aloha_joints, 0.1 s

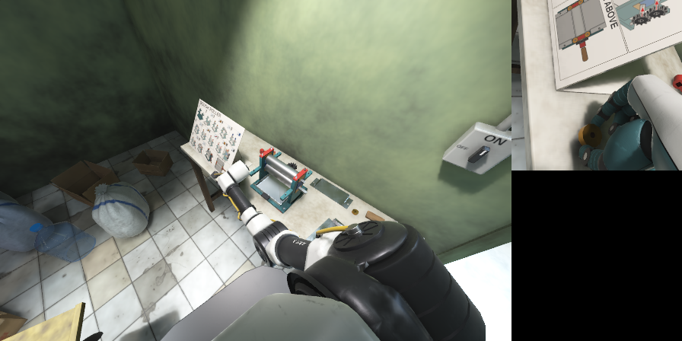R joints 25 1 65 -17 -58 30, 581 -285 18, 0 0 -100, 90 -44 0, 12, tips 15 28 124, 15 67 125, 6 43 74, -10 40 66, -21 39 59. Torso joints 448. Base. Head -34 47. Camera 58 -48 720, 56 -38 -73, -56 -83 0
[0.440, 0.023, 1.138, -0.291, -1.004, 0.531, 0.12, 0.015, 0.028, 0.124, 0.015, 0.067, 0.125, 0.006, 0.043, 0.074, -0.010, 0.040, 0.066, -0.021, 0.039, 0.059, 0.448, 0.000, 0.000, 0.000, -0.594, 0.820]

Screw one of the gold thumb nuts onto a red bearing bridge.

[0.440, 0.023, 1.138, -0.291, -1.004, 0.531, 0.00, 0.016, 0.040, 0.121, 0.017, 0.057, 0.122, 0.006, 0.043, 0.071, -0.010, 0.040, 0.063, -0.021, 0.039, 0.057, 0.448, 0.000, 0.000, 0.000, -0.592, 0.819]
